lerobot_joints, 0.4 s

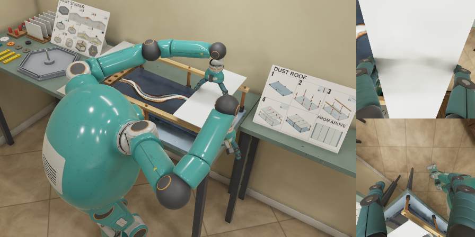R joints 108 134 -65 127 -57 107 45, 216 -442 1135, 0 0 -100, -93 37 0, 126, tips 0 -75 146, 12 74 147, -12 74 147. L joints 117 15 -69 50 -85 100 -10, 525 -89 1057, 0 1 -100, 33 -94 -1, 126, tips 0 84 140, 12 -83 141, -12 -83 142. Torso joints 458. Base. Camera -407 -956 2000, 49 58 -65, 78 -62 3
{"right_j1.pos": 107.7, "right_j2.pos": 134.2, "right_j3.pos": -65.5, "right_j4.pos": 127.1, "right_j5.pos": -56.8, "right_j6.pos": 107.5, "right_j7.pos": 44.9, "right_grip.pos": 100, "right_thumb_x.pos": 0.0, "right_thumb_y.pos": -74.8, "right_thumb_z.pos": 145.7, "right_index_x.pos": 11.5, "right_index_y.pos": 74.1, "right_index_z.pos": 146.7, "right_middle_x.pos": -11.5, "right_middle_y.pos": 73.8, "right_middle_z.pos": 146.6, "left_j1.pos": 116.7, "left_j2.pos": 15.0, "left_j3.pos": -68.6, "left_j4.pos": 50.1, "left_j5.pos": -84.6, "left_j6.pos": 100.2, "left_j7.pos": -9.9, "left_grip.pos": 100, "left_thumb_x.pos": 0.0, "left_thumb_y.pos": 83.8, "left_thumb_z.pos": 140.0, "left_index_x.pos": 11.5, "left_index_y.pos": -82.7, "left_index_z.pos": 141.3, "left_middle_x.pos": -11.5, "left_middle_y.pos": -82.8, "left_middle_z.pos": 141.7, "t1.pos": 458.5, "forward.pos": 0.0, "left.pos": 0.0, "turn_left.pos": 0.0}

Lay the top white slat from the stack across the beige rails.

{"right_j1.pos": 107.7, "right_j2.pos": 134.3, "right_j3.pos": -65.5, "right_j4.pos": 127.1, "right_j5.pos": -56.8, "right_j6.pos": 107.4, "right_j7.pos": 44.9, "right_grip.pos": 100, "right_thumb_x.pos": 0.0, "right_thumb_y.pos": -74.8, "right_thumb_z.pos": 145.8, "right_index_x.pos": 11.5, "right_index_y.pos": 74.2, "right_index_z.pos": 146.4, "right_middle_x.pos": -11.5, "right_middle_y.pos": 73.1, "right_middle_z.pos": 146.5, "left_j1.pos": 116.2, "left_j2.pos": 14.8, "left_j3.pos": -68.9, "left_j4.pos": 50.4, "left_j5.pos": -84.9, "left_j6.pos": 99.5, "left_j7.pos": -9.7, "left_grip.pos": 100, "left_thumb_x.pos": 0.0, "left_thumb_y.pos": 64.2, "left_thumb_z.pos": 147.6, "left_index_x.pos": 11.5, "left_index_y.pos": -68.1, "left_index_z.pos": 147.3, "left_middle_x.pos": -11.5, "left_middle_y.pos": -64.9, "left_middle_z.pos": 148.7, "t1.pos": 458.5, "forward.pos": 0.1, "left.pos": -0.1, "turn_left.pos": 0.0}
